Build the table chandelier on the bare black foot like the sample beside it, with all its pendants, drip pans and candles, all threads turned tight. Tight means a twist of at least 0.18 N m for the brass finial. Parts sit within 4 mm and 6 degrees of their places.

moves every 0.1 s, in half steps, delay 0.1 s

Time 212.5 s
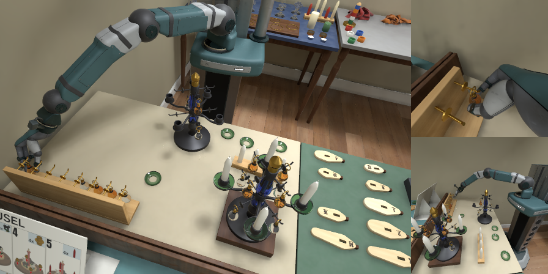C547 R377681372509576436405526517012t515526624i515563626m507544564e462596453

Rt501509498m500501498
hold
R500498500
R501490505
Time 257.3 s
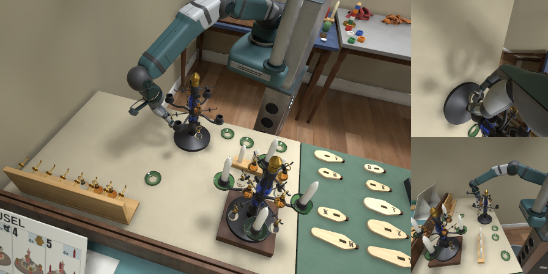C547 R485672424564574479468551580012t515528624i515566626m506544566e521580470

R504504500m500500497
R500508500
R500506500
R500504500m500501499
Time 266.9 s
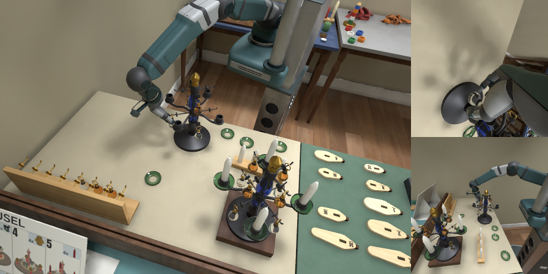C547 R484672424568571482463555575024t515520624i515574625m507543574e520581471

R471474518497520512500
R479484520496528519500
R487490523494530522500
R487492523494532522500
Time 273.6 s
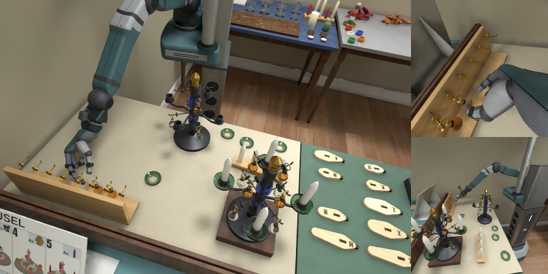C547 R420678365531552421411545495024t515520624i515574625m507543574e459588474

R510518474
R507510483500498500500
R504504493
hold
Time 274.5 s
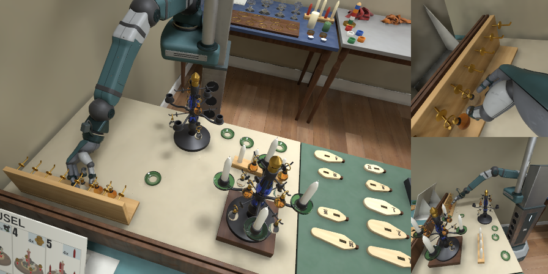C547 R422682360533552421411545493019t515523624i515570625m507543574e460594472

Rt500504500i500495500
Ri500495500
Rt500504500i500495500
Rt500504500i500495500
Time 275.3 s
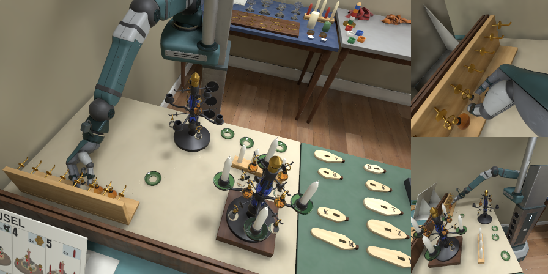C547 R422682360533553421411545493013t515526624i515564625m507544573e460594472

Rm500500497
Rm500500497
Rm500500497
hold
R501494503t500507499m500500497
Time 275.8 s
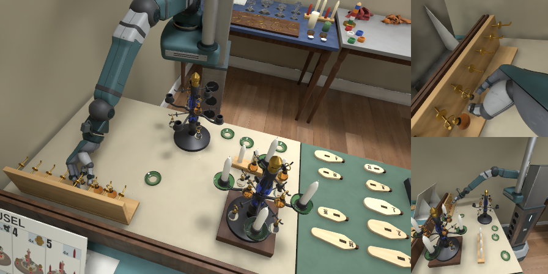C547 R422682359533552421411545493012t515527624i515564625m507544569e460594472

R504484509
R505482519m500500497
R506486529
R504490533m500500497
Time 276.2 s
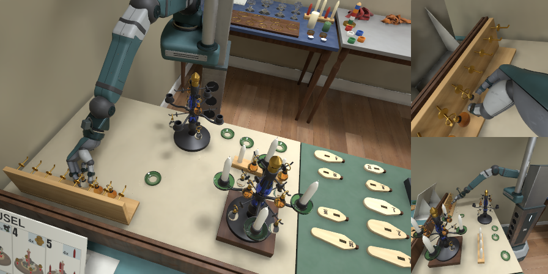C547 R423679362533552421411545493012t515527624i515564625m507544566e460588474

R501484531500502500500
R493466533498504499500
R484446539500504500500m499501499
R479430545500506500500
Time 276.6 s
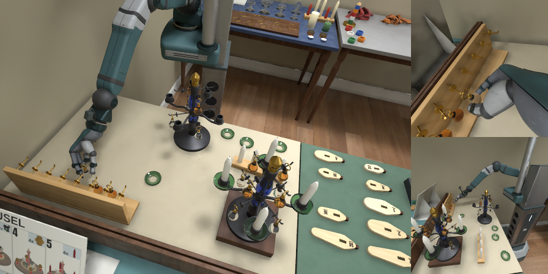C547 R422674369531552420411545495012t515527624i515564625m507544563e460578478

R475418552500508500500
R473414556500508500500
R472410557500508500500
R474410557500508500500
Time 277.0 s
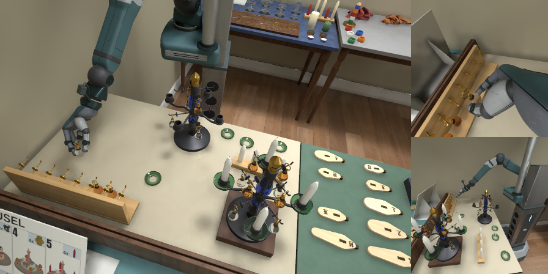C547 R416655382526552418411545500013t515527624i515564625m506545562e460561487

R472410557501508498500
R472412557501508498500
R472410557500510500500
R473412556500510500500
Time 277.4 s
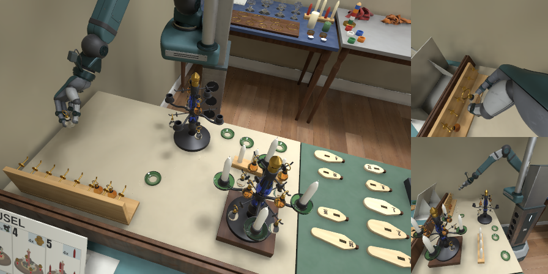C547 R411639392522552417411546505013t515527624i515564625m506545562e462547500

R472410557500510500500
R472416553500508500500
R476428546500508500500
R484450532501506498500
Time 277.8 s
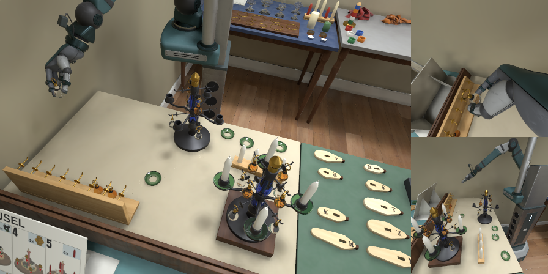C547 R405621404516551416412546511013t515527624i515564625m506545562e466538512

R493476517
hold
hold
hold
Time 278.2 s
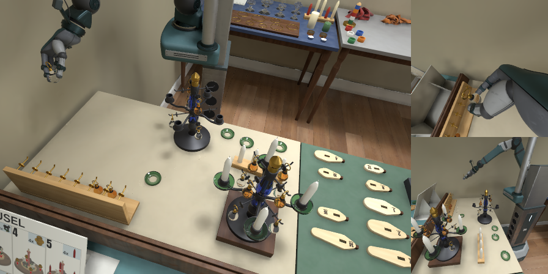C547 R403616407515551416412546513013t515527624i515564625m506545562e467536514

B497500499
B493500498
B488500497
B482500497
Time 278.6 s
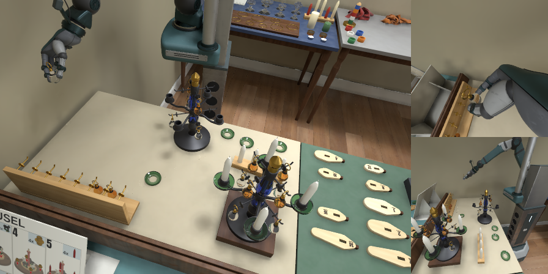C547 R405616407515551415412546513013t515527624i515564625m506545562e469536514

B477500495
B472500494
B467500493
B462500492
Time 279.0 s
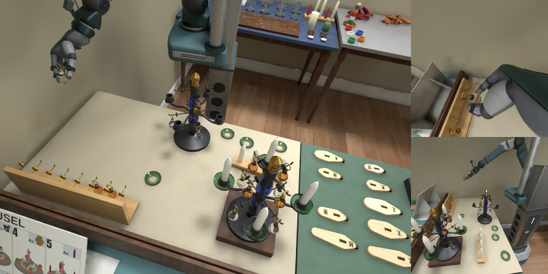C547 R414616407513551415413546514013t515527624i515564625m506545562e480536513

B457500491
B453500490
B449501489
B445501487
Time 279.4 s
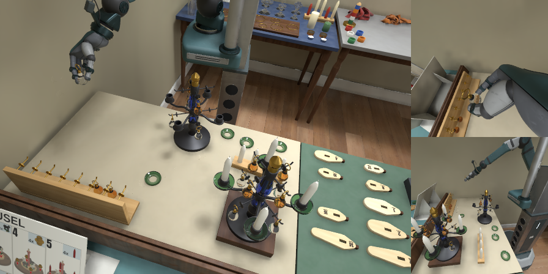C547 R429616407511551415413546517013t515527624i515564625m506545562e498536511

B441501488
B438501488
B435501486
B432501486
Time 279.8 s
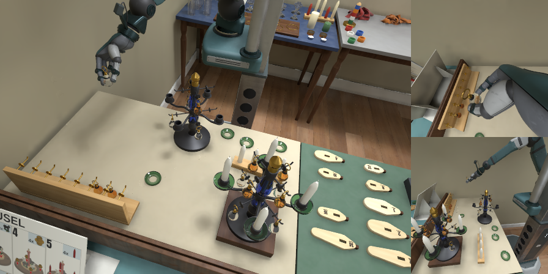C547 R447616406508551415414546520013t515527624i515564625m506545562e521536507

B430501486
B428501485
B426501484
B424501484
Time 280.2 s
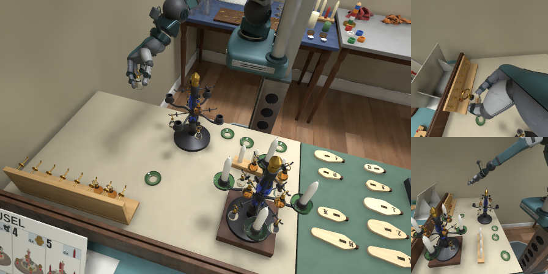C547 R470616405504551414415546524013t515527624i515564625m506545562e549536502

B423501483
B422501483
B422501483
B422501483
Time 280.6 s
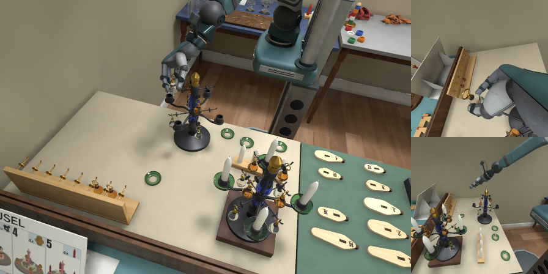C547 R498616401499551414416546528013t515527624i515564625m506545562e579536495

B423501483
B423501483
B425501484
B426501484
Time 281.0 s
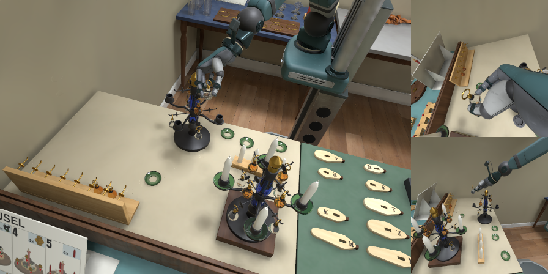C547 R520616397496551414417546532013t515527624i515564625m506545562e608536487

B428501484
B430501485
B432501486
B435501486
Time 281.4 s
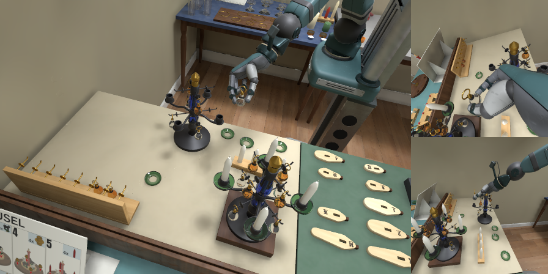C547 R545616392491551415419546536013t515527624i515564625m506545562e635536478

B439501487
R497500501 B442501488
B446501489
B449501489
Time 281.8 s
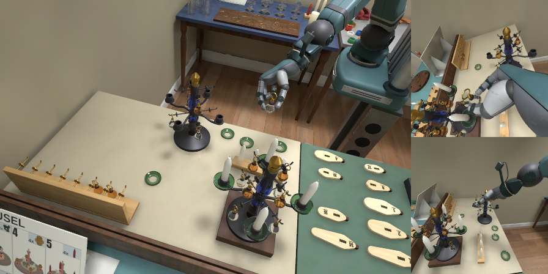C547 R561616388489551415420546539013t515527624i515564625m506545562e656536469

B454501491
B458501492
B463501493
B467501494
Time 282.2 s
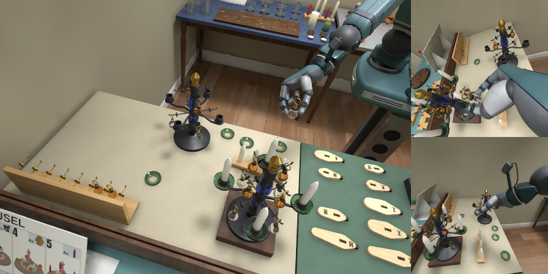C547 R575616384486551415422546541013t515527624i515564625m506545562e672536463

B473500496
B478500497
B483500497
B488500496
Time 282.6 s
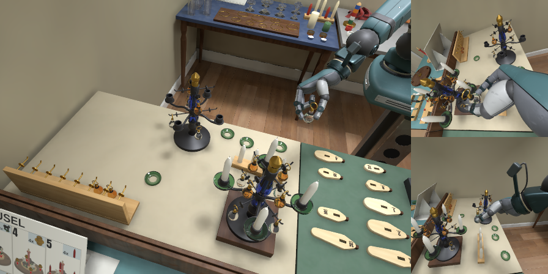C547 R584616380485551416422546542013t515527624i515564625m506545562e681536459

B493500497
hold
hold
hold
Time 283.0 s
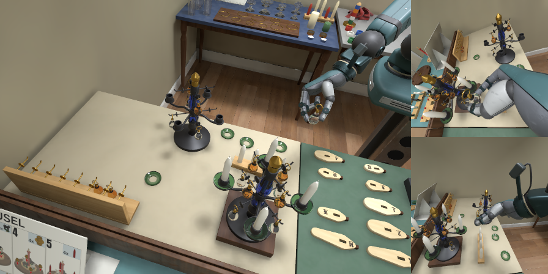C547 R586616380485551416422546542013t515527624i515564625m506545562e682536458

hold
hold
R487514515500504500500
R469530533500508500500
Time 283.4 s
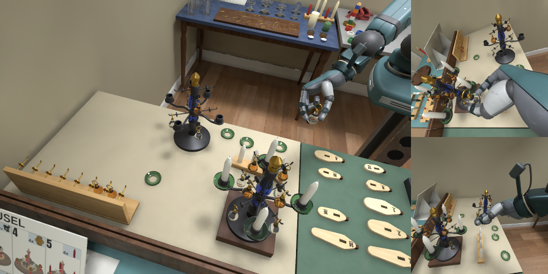C547 R585616380484551416422546543013t515527624i515564625m506545562e681537458

R452548551500512500500
R441558563498516499500
R435562569498516499500
R435564569499516502500
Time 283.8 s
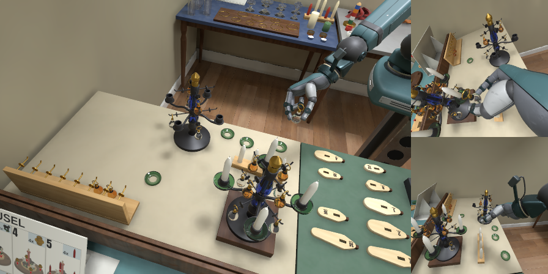C547 R575627391477551417427547550013t515527624i515564625m506545562e673541458

R434564571499516502500
R433564572500516500500
R432564574500516500500
R434566575498516499500
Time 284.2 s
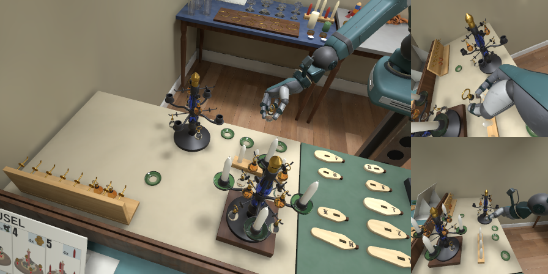C547 R561640405468551420433547557013t515527624i515564625m506545562e662549460

R434566575497516501500
R432564574499516502500
R433564572499516502500
R435564573498516499500
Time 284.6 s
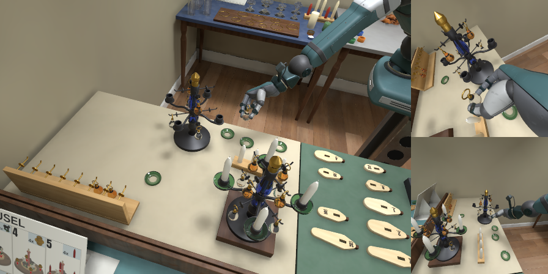C547 R547654420459550424439547564013t515527624i515564625m506545562e651561463

R436562572500514500500
R438558568499512502500
R452546555499510502500
R468532539500508500500
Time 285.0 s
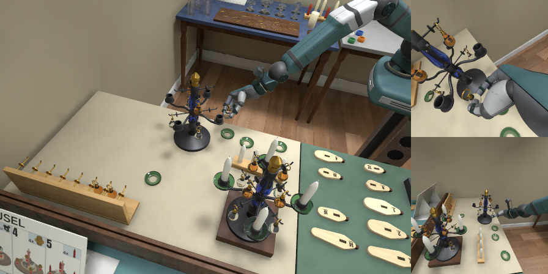C547 R534667434452549428446548569013t515527624i515564625m506545562e643574467

R483514522500504500500
R494504510
hold
hold
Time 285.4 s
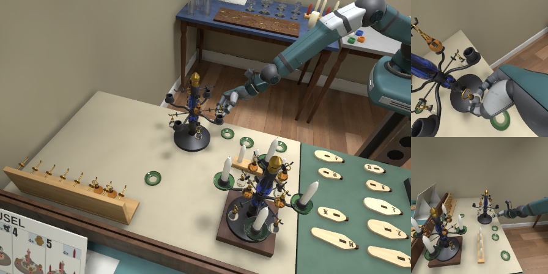C547 R531670437450549429448548570013t515527624i515564625m506545562e641576468

hold
hold
R498500496497502501500
R494502494496504500500
R488504493
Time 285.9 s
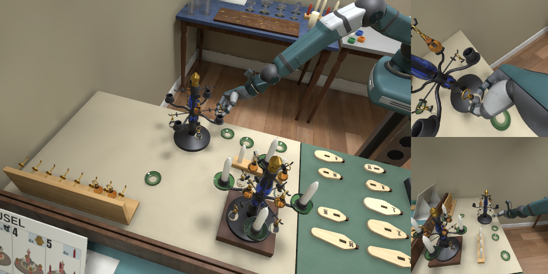C547 R530670437449548429448549570013t515527624i515564625m506545562e641577468

R483504493
R481506493500500500500
R481506493
R482508494
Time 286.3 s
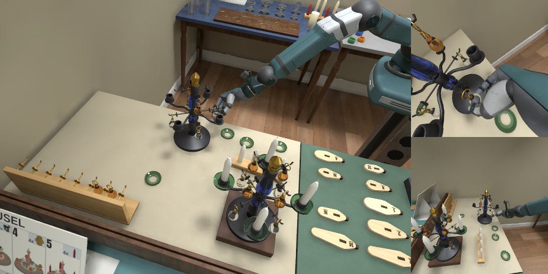C547 R526671435449548429449550570013t515527624i515564625m506545562e639581467

R487512495
R492510498
R498508499
R500504500
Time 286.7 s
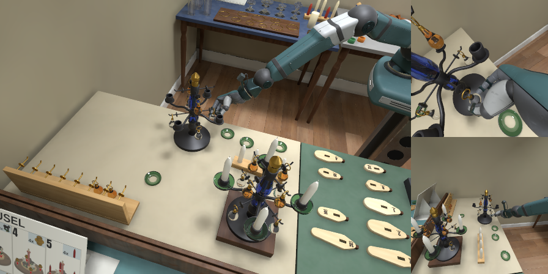C547 R524674435449548428449550570013t515527624i515564625m506545562e638584467

hold
hold
Rt500504499i501496499
Rt499500500i500501500
Rt500498500i500502500
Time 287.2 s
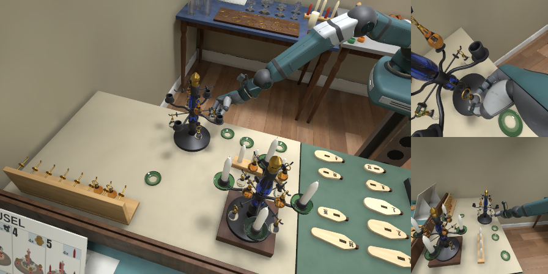C547 R524674435449548428449550570013t515526624i515564625m506545562e638585467

Rt500496500i500504500
Rt500493500i500508500m500500502
R500500500500500500500t500495500i500507500m500499507
Rt500498500i500504500m500499509
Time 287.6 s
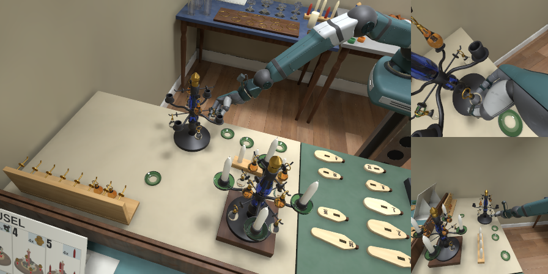C547 R524674435449548428449550570021t515521624i515571625m506545564e638585467

Rm500499507
R499498502m500500505
R499498506
R499500509
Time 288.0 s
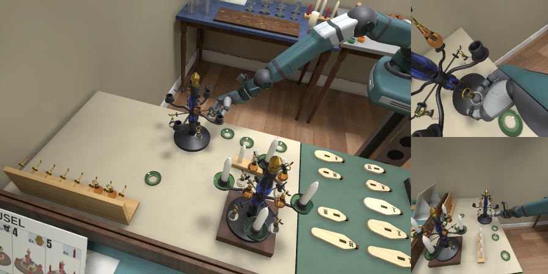C547 R524674435449548428449550570023t515520624i515573625m506543573e638585467

Rm500500501
R500500500
hold
hold
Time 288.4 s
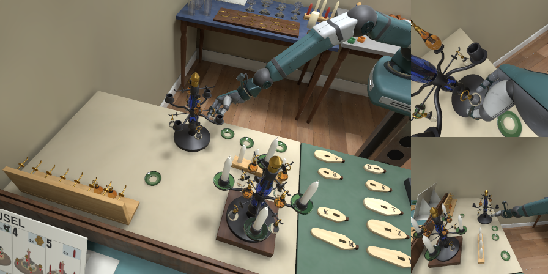C547 R524674436449548429449550570023t515520624i515573625m506543574e638585467

R515486522501502498500
R533468540
R547448522507496495500
R554438490514486492500
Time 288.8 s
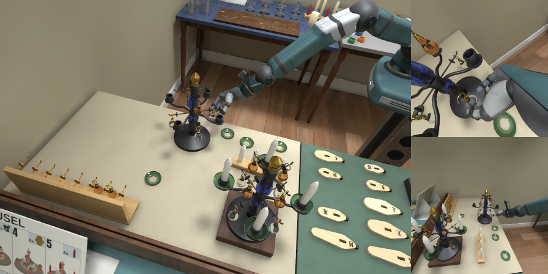C547 R529670440448549430450549571023t515520624i515573625m506543574e641575469

R556432463518478489500
R556430447518476489500
R554430439512478491500
R553430436509480492500
